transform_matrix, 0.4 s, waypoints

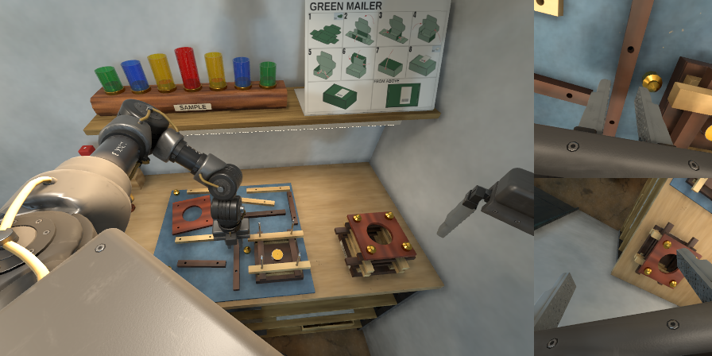R 404 -156 468, 0 0 -100, 19 98 0, 110. L 366 325 69, 0 0 -100, 60 -80 0, 28. Base. Head 32 46. Camera 119 43 764, 59 37 -72, 53 -85 0
right matrix: -0.981 0.195 0.001 0.404 0.195 0.981 0.001 -0.156 0.000 0.001 -1.000 0.468; gripper: 0.110
left matrix: 0.799 0.602 -0.004 0.366 0.602 -0.799 -0.004 0.325 -0.005 0.001 -1.000 0.069; gripper: 0.028
base: 0.000 0.000 0.000
head: 0.555 0.800

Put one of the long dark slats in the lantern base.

right matrix: -0.981 0.195 0.000 0.404 0.195 0.981 0.002 -0.156 0.000 0.002 -1.000 0.468
left matrix: 0.797 0.604 -0.003 0.351 0.604 -0.797 -0.004 0.313 -0.005 0.001 -1.000 0.038
